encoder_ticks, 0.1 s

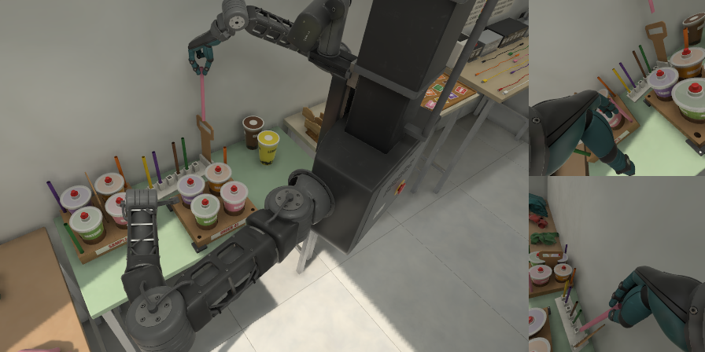R joints 90 24 -64 84 70 -83 34, 616 -23 481, -3 7 -100, 91 41 0, 4, tips 16 36 124, 23 54 125, 6 55 125, -10 42 56. L joints 87 93 -102 125 69 -42 20, 451 364 223, 0 0 -100, -94 34 0, 89, tips 14 5 124, 24 -98 126, 6 -99 125, -10 -40 66. Torso joints 453. Base. Camera -206 661 1151, 41 -53 -74, -75 -66 6
3077,2316,1318,3007,2841,1104,2436,4,16,36,124,23,54,125,6,55,125,-10,42,56,3032,3104,889,3468,2835,1572,2272,89,14,5,124,24,-98,126,6,-99,125,-10,-40,66,453,0,0,2048

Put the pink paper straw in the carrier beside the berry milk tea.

3022,2419,1329,3127,2875,1127,2468,0,15,46,121,23,50,124,6,48,122,-10,43,56,3038,3106,895,3471,2843,1563,2267,89,15,5,124,24,-98,126,6,-99,125,-10,-41,65,447,0,0,2048
